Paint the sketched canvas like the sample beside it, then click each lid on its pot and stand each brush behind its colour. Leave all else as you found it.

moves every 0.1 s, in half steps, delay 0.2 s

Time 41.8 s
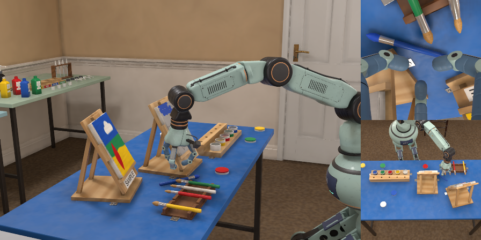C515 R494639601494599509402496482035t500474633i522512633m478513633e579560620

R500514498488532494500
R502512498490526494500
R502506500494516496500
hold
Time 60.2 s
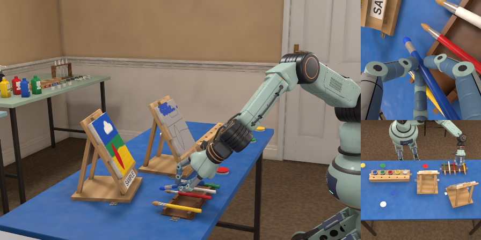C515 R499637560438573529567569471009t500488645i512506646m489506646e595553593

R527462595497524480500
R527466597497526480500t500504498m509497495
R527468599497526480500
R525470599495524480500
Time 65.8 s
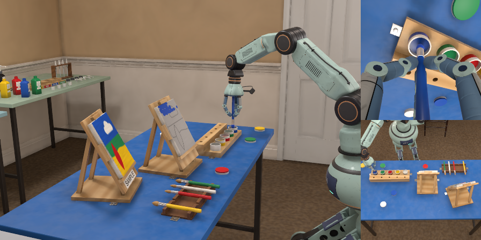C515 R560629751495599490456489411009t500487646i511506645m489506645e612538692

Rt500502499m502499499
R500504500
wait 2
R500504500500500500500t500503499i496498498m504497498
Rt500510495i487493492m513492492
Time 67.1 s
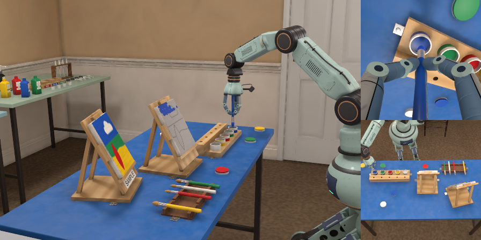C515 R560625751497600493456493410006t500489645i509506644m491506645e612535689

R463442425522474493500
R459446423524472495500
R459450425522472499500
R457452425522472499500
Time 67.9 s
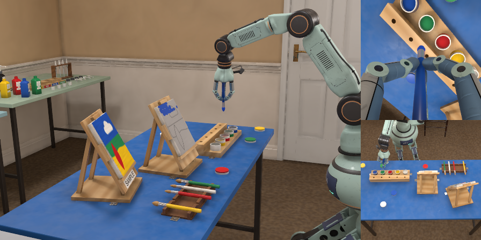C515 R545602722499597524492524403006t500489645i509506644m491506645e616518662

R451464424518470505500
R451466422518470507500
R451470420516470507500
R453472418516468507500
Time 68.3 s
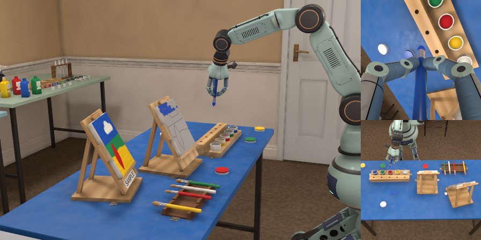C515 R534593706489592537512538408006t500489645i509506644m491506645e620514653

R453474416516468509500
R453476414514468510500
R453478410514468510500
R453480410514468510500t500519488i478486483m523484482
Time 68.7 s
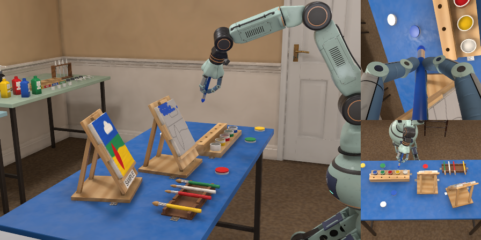C515 R524586689474586544530551419006t500489645i509506644m491506645e623512646

R455482408512468510500
R457484407512468512500
R459488405512466512500
R461490403512466512500
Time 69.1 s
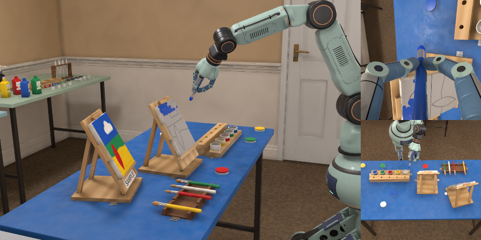C515 R512581666455577545545563436006t500489645i509505644m491505645e624511641

R463492403512468510500
R465496405512468510500
R465500403512466512500
R469502407512468510500
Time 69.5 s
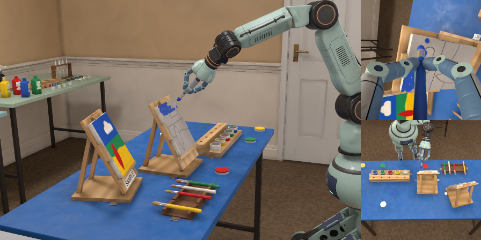C515 R504579648441570540552571453006t500489645i509506644m491504645e623512638

R471504417510470510500
R472510447506478508500
R475514475504486504500
R484508491i479485483m523487482
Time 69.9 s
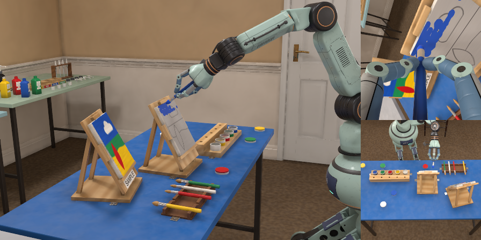C515 R496579628428562531556578472006t500489645i509506644m491504645e620513634

hold
hold
R500500502
hold
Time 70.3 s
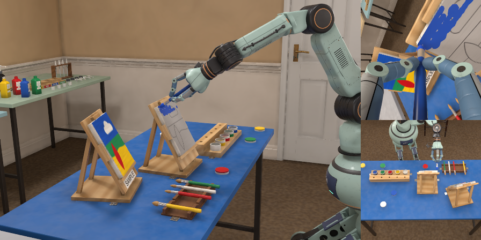C515 R493581624425560528556580477006t500489645i509506644m491504645e618515633

hold
R494504504
R488508506
R490506504
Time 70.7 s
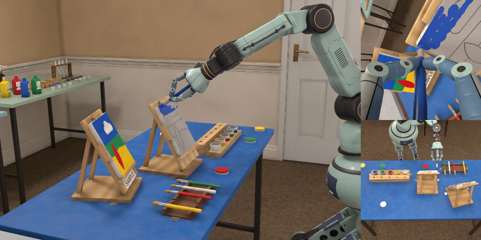C515 R493581624425560528556580477006t500489645i509506644m491504645e617515633

hold
hold
R503502522
R512502544
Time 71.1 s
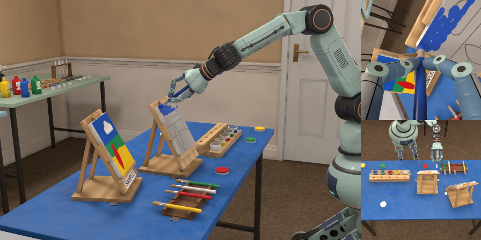C515 R492582625425560528556580477006t500489645i510506644m491505645e616516633

R516502557
R520502557
R522502557t500520487i477485482m521487484
R522502557
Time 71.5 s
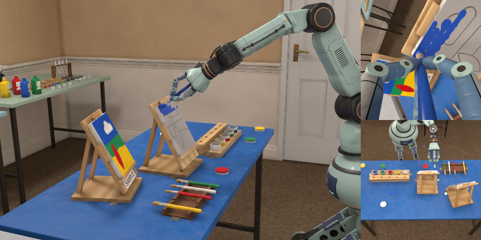C515 R494582632425560528556580477005t500489645i511505645m492504644e619514635

R520502555
R520502555
R520500557
R520500555
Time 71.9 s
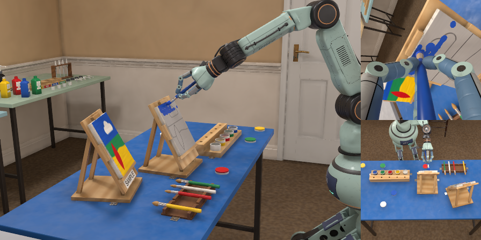C515 R499582644425560528556580477005t500489645i511505645m492504644e625511639

R518502549m520487485
R515502541
R513510520
R508518498
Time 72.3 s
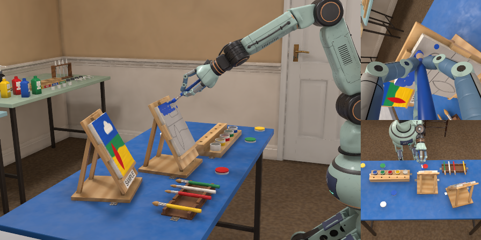C515 R504582657425560528556580477005t500489645i511505645m492504644e630509642

R497516472
R484512457
R476506449
R472502445
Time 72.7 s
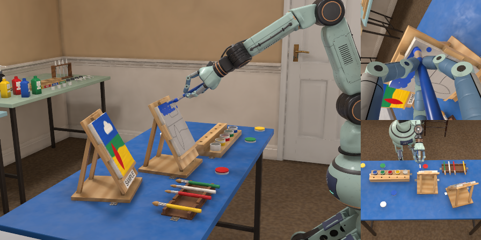C515 R505584655425560528555580477005t500490644i511505645m492505644e629509641

R472500445m522486482
R474500443
R474498443
R474498445
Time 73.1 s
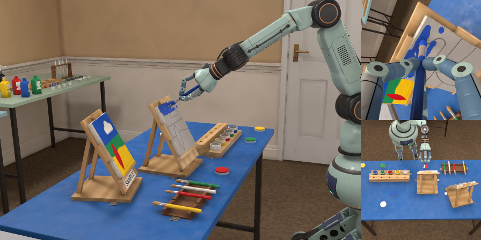C515 R500584645425560529556580477006t500489644i509506644m490504645e625511639

R474498445
R474500445i479484484m524487482
R478504449
R486508456
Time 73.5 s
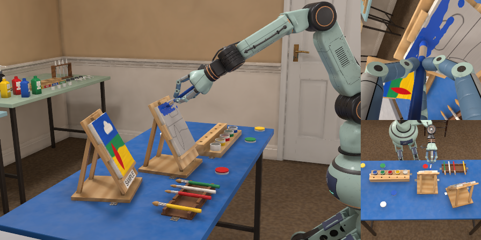C515 R496584633426560529556580477006t500489644i509506644m490504645e620513635

R495514474
R504516496
R513512524
R518508543
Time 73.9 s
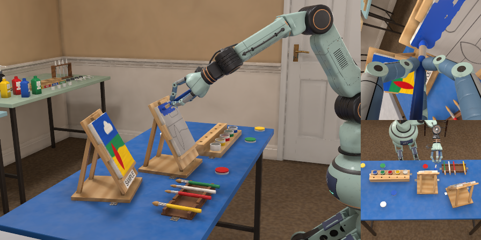C515 R493585624426560529556580477006t500489644i509506644m490505645e616516632

R518504555
R518502559
R518500559t500518489i475484480m521486483
R520500557
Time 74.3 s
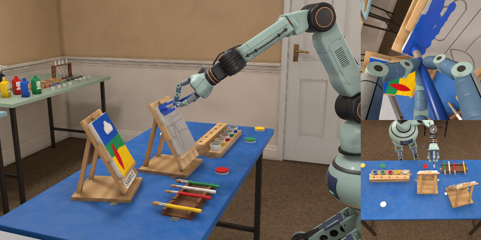C515 R497587631425560528555580477006t500490644i511505646m492506644e620513635

R520502557m519485485
R520500557
R520498557i473486479
R518500553
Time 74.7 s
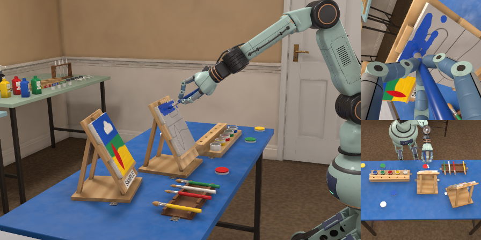C515 R502586645425560528556580477006t500490644i512504646m493506644e626510640

R518504547
R515506537
R509504522
Rt501518489i473486479m518485486
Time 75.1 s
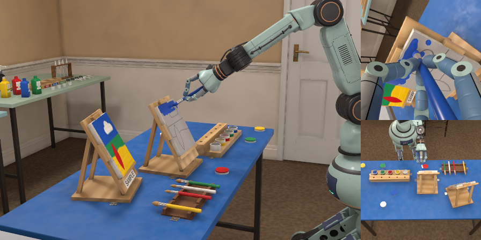C515 R506587656425560528555580477005t500490644i512505646m493506644e630509642

hold
hold
R514498506502504498500
R531498517502506496500t501518489i472486478
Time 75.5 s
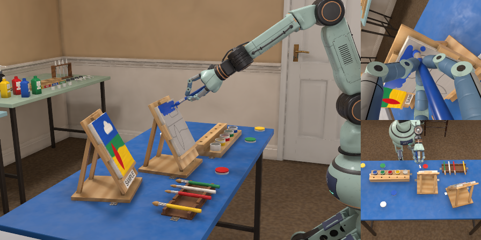C515 R507587657425560528556580477005t500490644i512505646m493506644e630509642

R536510547504514494500
R533526577506522490500
R531534591506524486500t501518489m519485484
R535534595506526486500t501518489
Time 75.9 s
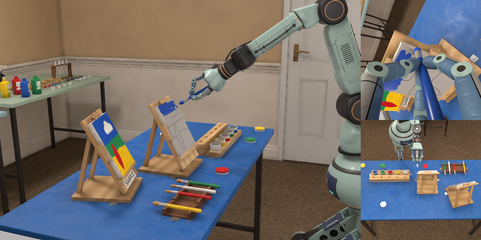C515 R512587662428561533556579476006t500490644i511505645m492505644e633508642

R539532595506528486500t501518489
R539530595505528484500t501518489
R539528595505530484500t501518489
R541526595503530484500t501518489
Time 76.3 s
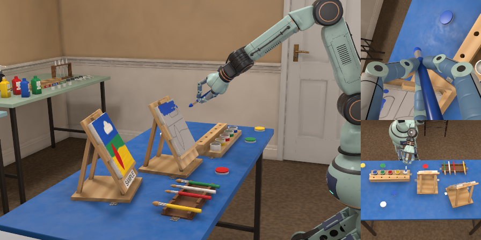C515 R520595683442567548559574467005t500490644i511505645m492505644e630509644

R543524595503532482500t501518489
R541522591501534482500t502518489i473486478
R539520587499534480500t502518489
R535516579497534480500t502518489
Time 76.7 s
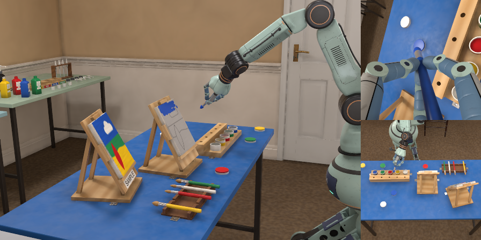C515 R530601704463571560559568456005t500490644i511505645m492505644e625511648

R530512571493532480500t502518490m520486485
R528512563489532480500t502518490
R524510551485530482500t502518489
R522510543481526485500t502518489i474485479
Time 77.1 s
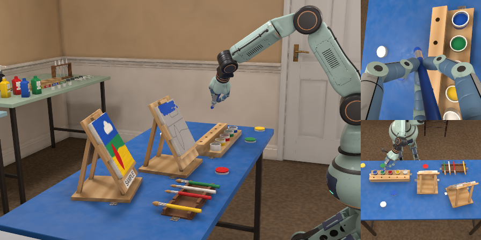C515 R538605722489577563555557439006t500490644i510506645m491504645e616516654

R521512539475524485500t502518489m521487484
R523516535473524485500t502518489
R525518533472522487500t502518489
R529518535470520489500t502518489
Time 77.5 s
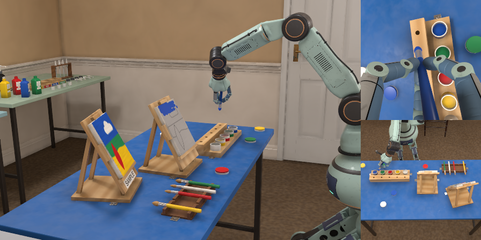C515 R544608731511585551547540422006t500489644i510506645m491504645e609523662

R533522539468518493500t502518489
R537526543468518495500t502518489
R542530551466518497500t502518489
R544532557468516499500t502518489
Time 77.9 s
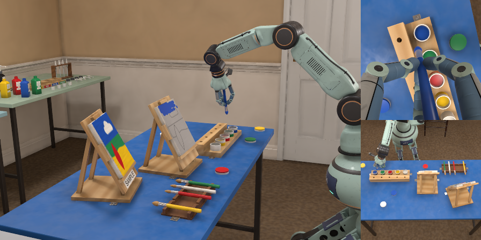C515 R552613739525594524535514408006t500489644i510506645m491504645e604534677

R540530557474514501500t502518489
R532526551480512503500t502518489m521488485
R517514529488506502500t502518489
Rt502518489
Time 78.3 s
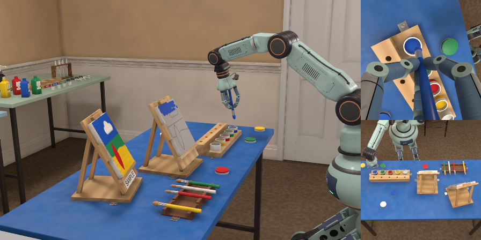C515 R560619750527596500525493403006t500489644i510506645m491504645e604545691

R500500500t502518489i474484478
Rt502518489
R498502500t502516491i477486482m518489488
R496510496500500508500t502511494i482489487m512493493
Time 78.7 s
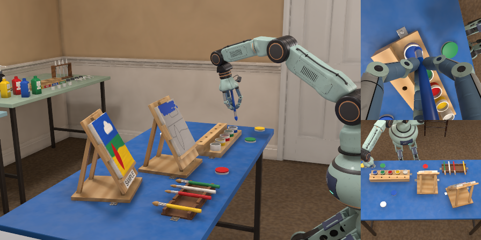C515 R562620752526596496523490403006t500489644i510506645m491504645e604546693

R494520490499500516500t501508496i486491490m508496496
R494524488497500518500t501505498i489493493m505497498
R492526488497500516500t501504498i491494494m503498499
R494524494498502510500t501503498i493495495m502499499
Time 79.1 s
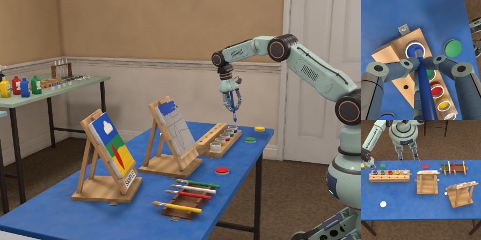C515 R561623751521598496524491403006t500489645i510506645m490505645e606544692

R498522498498500506500t501502499i494496496m502500499
R502516500500500504500i496497497m502500499
R502510498502500506500t500501500i498499499m501501500
R502506498504500510500
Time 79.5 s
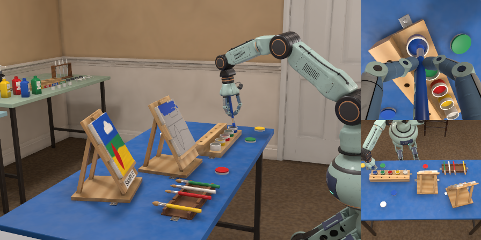C515 R559629750512599494524491403008t500488645i510506645m489505646e607542691

R502502500506500512500i498498499
R502500500506500510500m501500499
R502500500504500508500
R500506500502500506500
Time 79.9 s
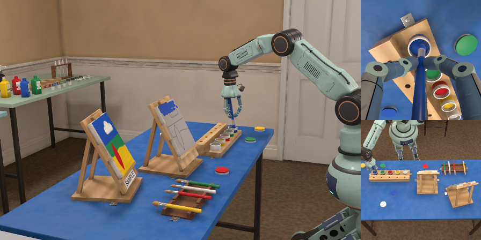C515 R559630750506600497525495403009t500487646i511506645m489506646e609539689

R500510500
hold
hold
Ri499499500
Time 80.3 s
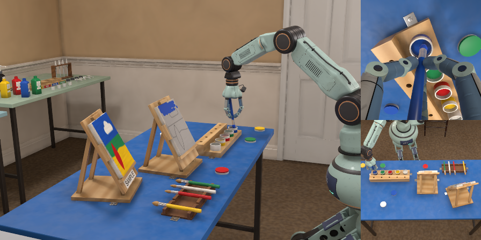C515 R560630750502600499525499403010t500487646i511506646m489506646e610536688

Rt500501500
Rt500499500i501500500m499500500
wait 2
R500498498
R502492498
R506492498
R510496498
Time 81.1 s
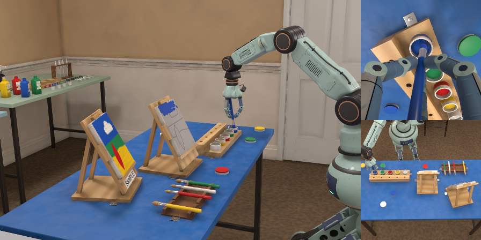C515 R560630750502600499525499403012t500486646i512506645m488506646e610536688

hold
hold
Rt500503501i498499502m503499501
hold
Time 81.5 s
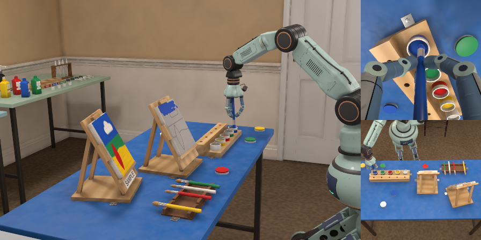C515 R561629749502600499525499403012t500486646i512506645m488506646e611535687

Rt500504501i497499501m504499501
Rt500501499i497499498m503499498
Rt500502498i495498497m504497497
hold
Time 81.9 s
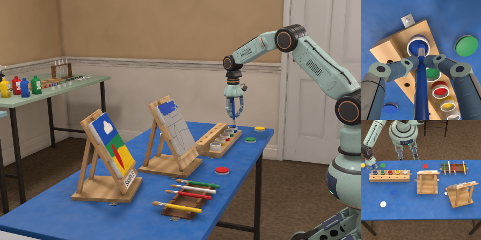C515 R561629749502600499525499403009t500488647i512506648m489506648e611535687

hold
R500504500m504499498
R500506500
R500508500i496498498
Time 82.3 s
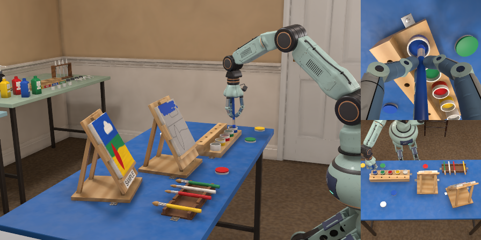C515 R561629749502600499525499403009t500488646i511506647m489505646e611535688

R500512500
hold
hold
Rt500505498i493496496m506496497
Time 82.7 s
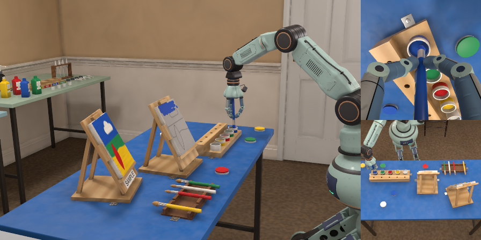C515 R561630749502600499525499403008t500488646i511506646m490506646e611535688

Rt500513493i483489488m517490489
Rt500522486i472483477m528484478
R500502500t500526482i468481471m532482472
R500480500
R498454494502498498500
R485446467510494496500
R472450437518488493500
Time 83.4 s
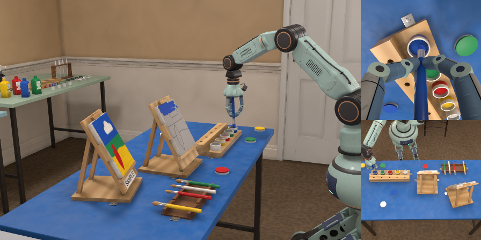C515 R561627749502600499525499403005t500490645i510505645m491504645e611535687

R463456417524482493500
R459458407526480495500
R457458405526478499500
R457458409526476501500
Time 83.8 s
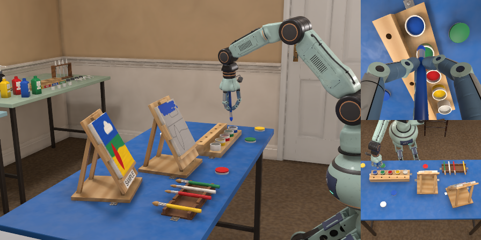C515 R555617736506599514535511407005t500490645i510505645m491504645e612526675

R457458407526474505500
R455460410524474509500
R455462412522474513500
R453462412519472515500
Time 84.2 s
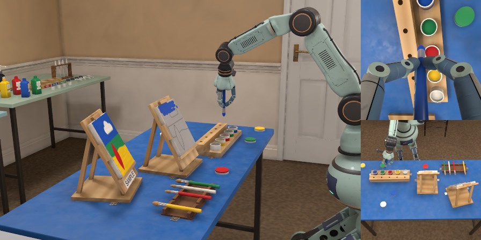C515 R545607716499594534550530419005t500490645i510505645m491504645e616518659

R451462410517472515500
R451464410515472518500
R451466412513472518500
R451468412511474520500
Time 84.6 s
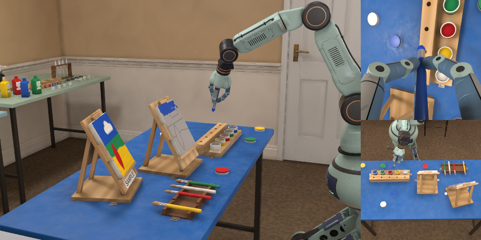C515 R533598695478586546561549438005t500490645i510505645m491504645e625511647

R451470412509474520500
R453470412507474520500
R453470410505472520500t500522485i469478471m532494476
R453470412505472520500t500517488i480484481m527492479
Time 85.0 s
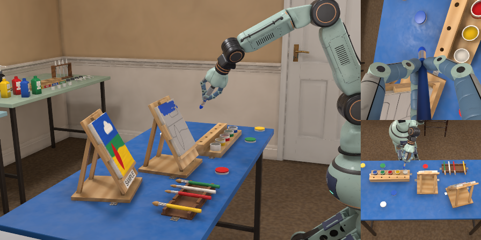C515 R523592678460579546564560453000t500495642i503505642m492497643e628510644

R451472412505474520500t500520486i478483478m530490476
R451472410503474520500t500497504i505498505m502506504
R451472412501474520500
R451474420499476520500t500498503i504497504m504506503
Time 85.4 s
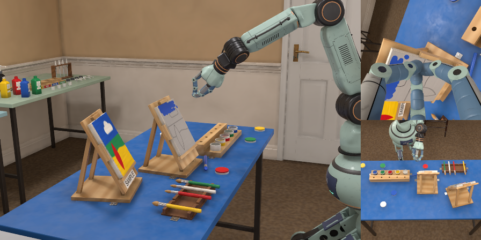C515 R512585658441570540562571468000t500495642i501505642m491497643e630509641

R456484445499482516500t500503501i499497501m507502500
R463496471498488510500t500503499i496496498m507498497
R478502489t500514492i483489488m519490487
R492500498t500508496i491494494m511495494
